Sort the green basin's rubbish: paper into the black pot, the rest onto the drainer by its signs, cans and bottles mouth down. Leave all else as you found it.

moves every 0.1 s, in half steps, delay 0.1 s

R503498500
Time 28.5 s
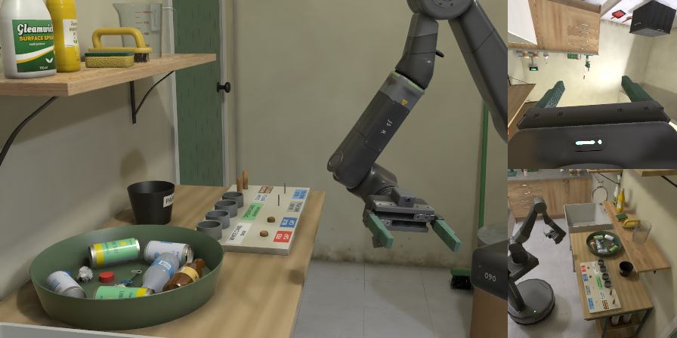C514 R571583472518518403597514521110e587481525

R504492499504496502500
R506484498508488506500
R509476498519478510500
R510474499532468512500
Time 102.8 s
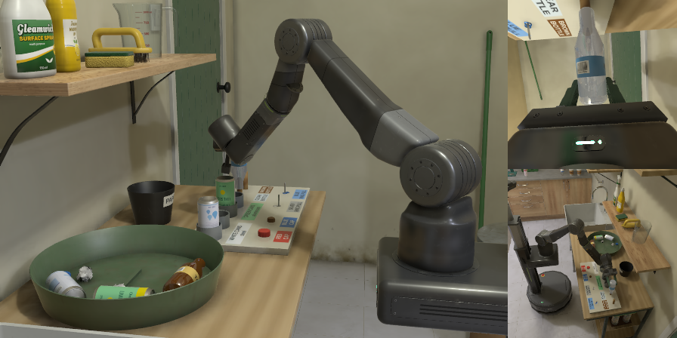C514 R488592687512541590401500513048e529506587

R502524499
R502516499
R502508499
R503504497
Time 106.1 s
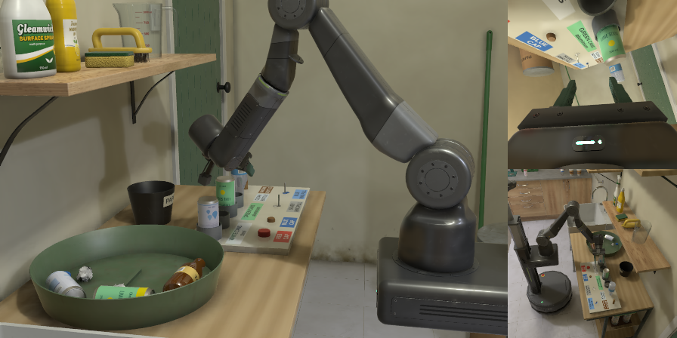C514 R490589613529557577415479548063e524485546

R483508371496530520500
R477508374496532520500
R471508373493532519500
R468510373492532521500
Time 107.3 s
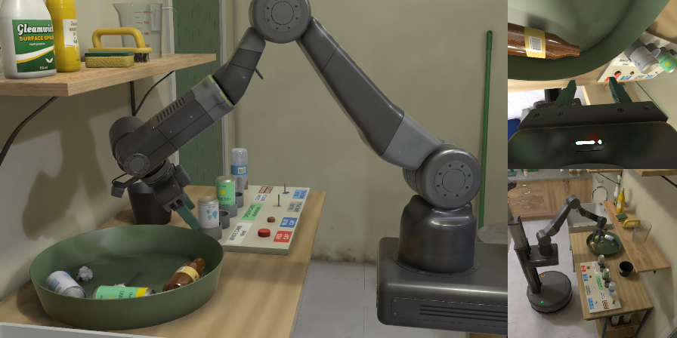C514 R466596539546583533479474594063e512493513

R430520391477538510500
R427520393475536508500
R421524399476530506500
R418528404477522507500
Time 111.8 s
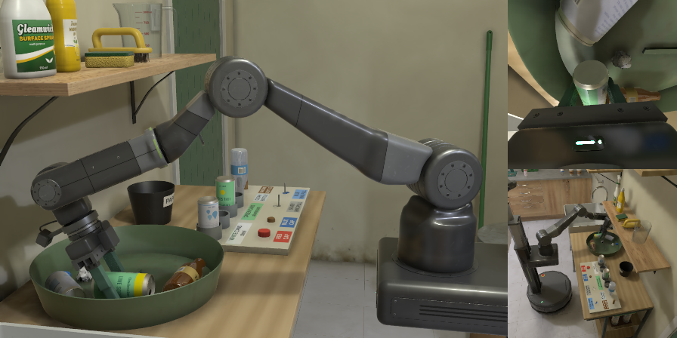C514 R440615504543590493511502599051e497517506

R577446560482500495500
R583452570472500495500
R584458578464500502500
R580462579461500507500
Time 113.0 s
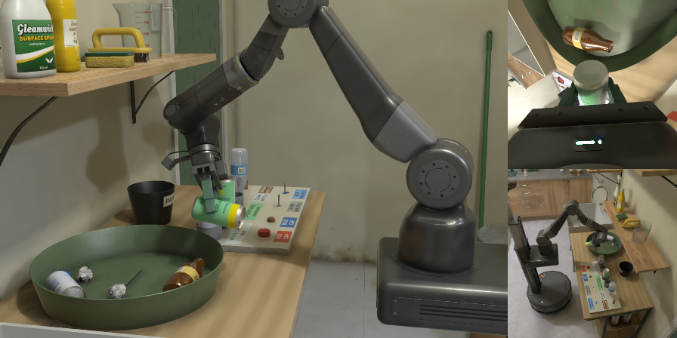C514 R483595556504575434508566575051e530483554

R539492602492524542500
R537492606497524542500
R533492610503524543500
R528494611509524543500
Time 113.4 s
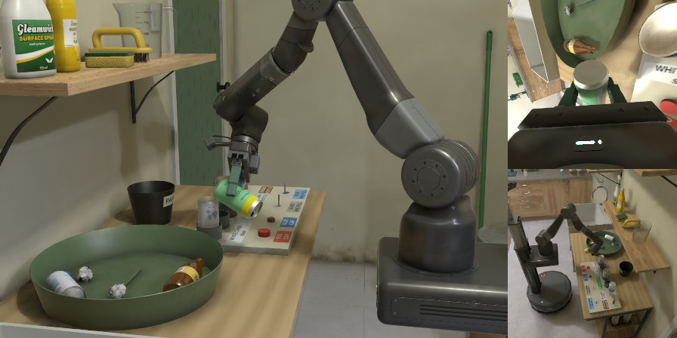C514 R490594576474569433501570572051e543481569

R525494614513524542500
R524494615517522541500
R521494618524520540500
R515494617529520539500
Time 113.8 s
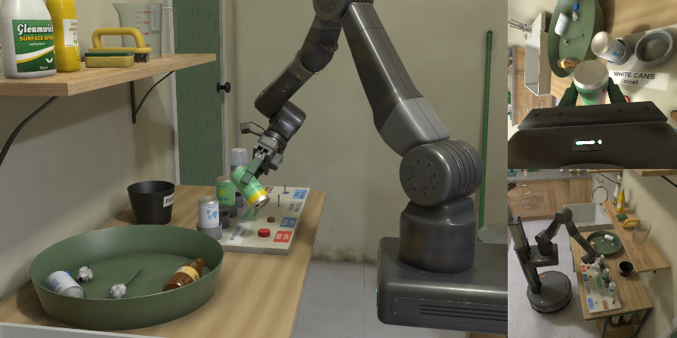C514 R495593601443563446493561579051e554483581

R509494620532518536500
R505496621535516533500
R498498622539512532500
R489500621541510531500
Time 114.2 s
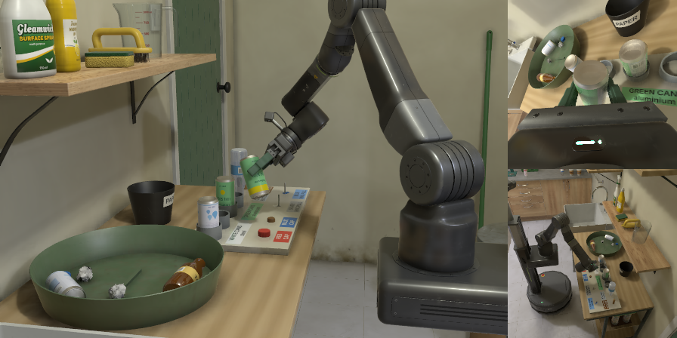C514 R497592627423555469490538592051e561487590

R477504619538508525500
R467506611537506521500
R456512589530502516500
R449518563521498511500
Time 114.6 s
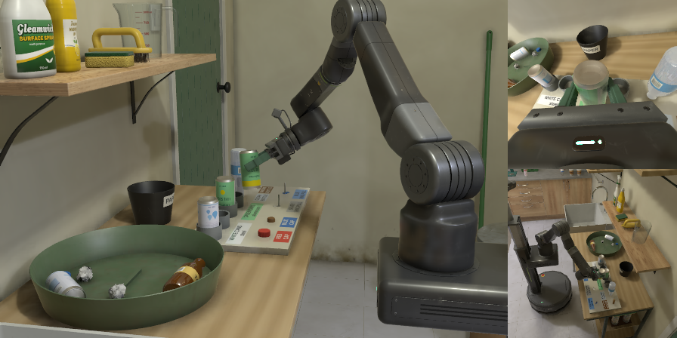C514 R491593652412546486490509599051e561497600

R450522534514496507500
R458518513508496503500
R472512501
R482508497501498502500
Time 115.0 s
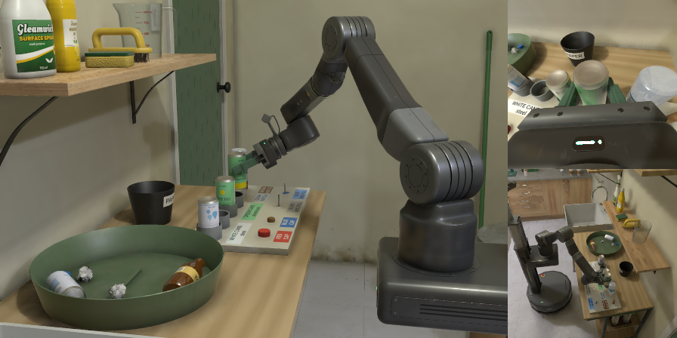C514 R482598660411544488487500599051e556505604

hold
hold
hold
hold
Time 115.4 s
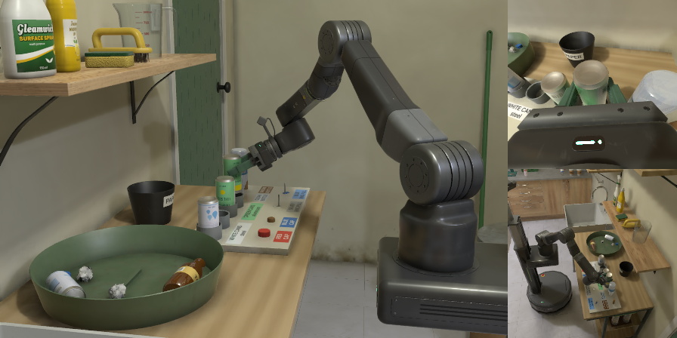C514 R480599659411543487486500599051e555506604

R500498497
R500498494
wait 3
R502500499
R501504502
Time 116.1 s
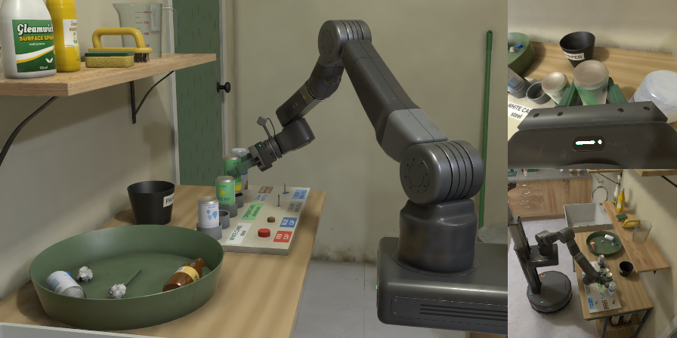C514 R480599659411543487486500599051e555505604

R501506502
R502508499
R502514496
R502520496
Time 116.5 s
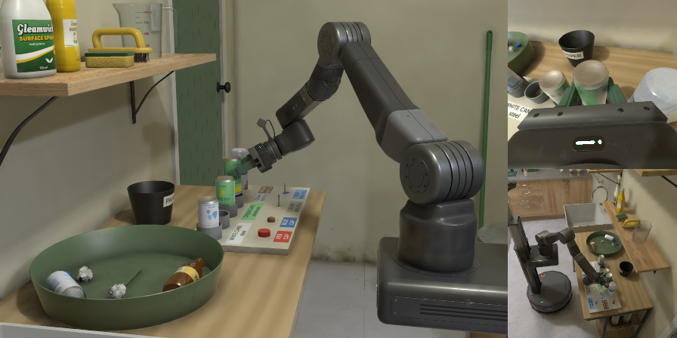C514 R480601659411543487486500599051e555507605

R502526499
R502530499
R502526499
R502520499
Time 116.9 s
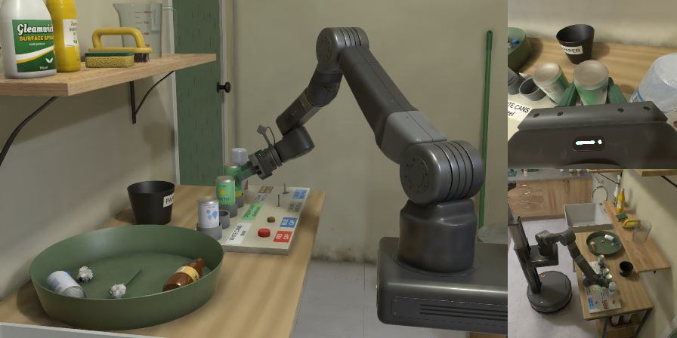C514 R480607659411543487486500599051e554511608

R502510499
R502506496
hold
hold
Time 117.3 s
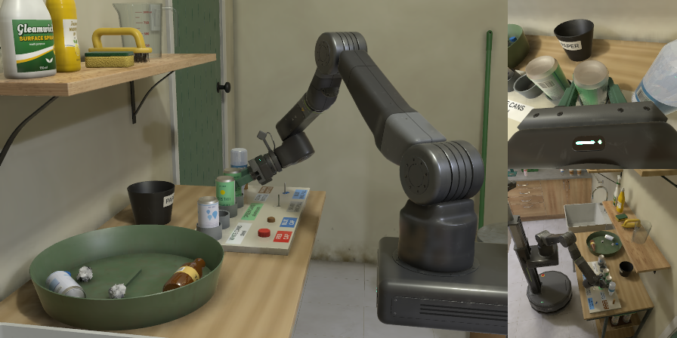C514 R480610659411543487486500599051e554512608

R502498499
hold
R502498499500500500518
hold
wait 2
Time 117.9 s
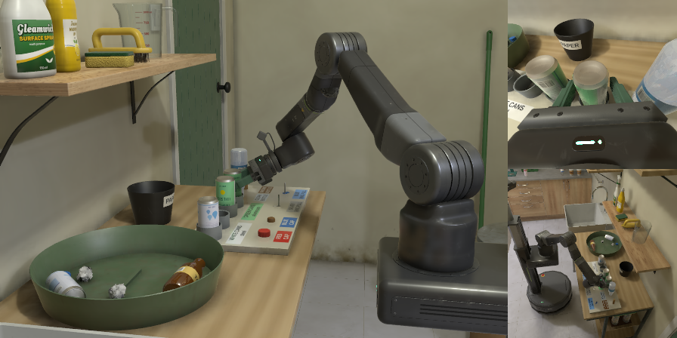C514 R480610659411543487486500599069e554512608

hold
hold
R516486500
R534472502
R555456502499502498500
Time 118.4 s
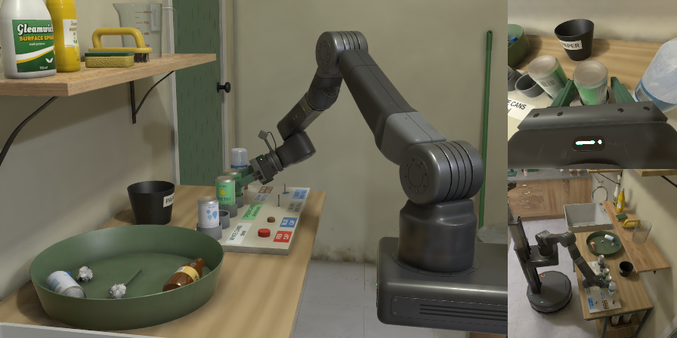C514 R483607660411543487486500599069e556510608

R568446499497506497500
R572438479493510492500
R569438455491512487500
R551444428488512481500
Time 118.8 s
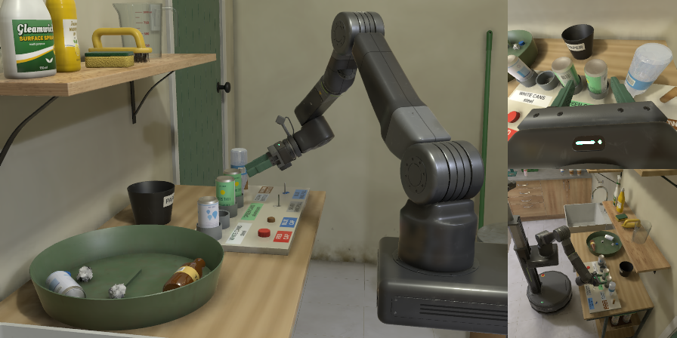C514 R500594654413549492494506600069e565496600

R533458407486510475493
R510472390485506471500
R494484378486504469500
R478496373491500468500
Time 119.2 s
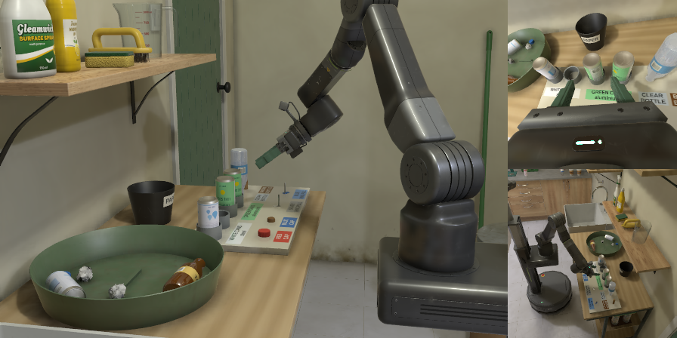C514 R501589631425565490502517599062e565479582

R471502373494498468500
R465506376496496471500
R463508376500492473500
R458510377503490476500
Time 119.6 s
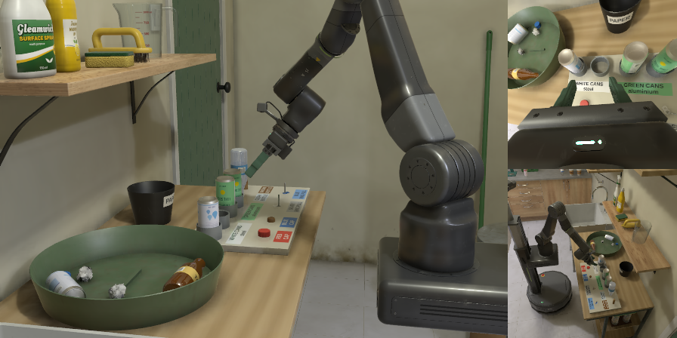C514 R493590605440579487502517598062e559471563

R455510380504490478500
R454512381506488479500
R452514382507488483500
R449518382507488486500
